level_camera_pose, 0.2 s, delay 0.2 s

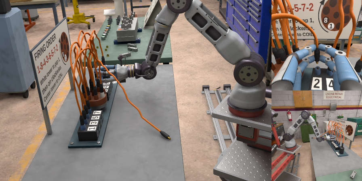R -235 626 1508, -100 2 -3, -3 0 100, 4, tips 18 -8 146, 18 11 146, -18 13 146, -18 -12 146. Base. Camera 773, -3 43 90, 100 8 0
R441656627400502497497500600004t500500500i500500500m500500500r500500500 B500500500

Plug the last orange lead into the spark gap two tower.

R441656627400502497497500600000t500524486i500467479m500465479r500534480
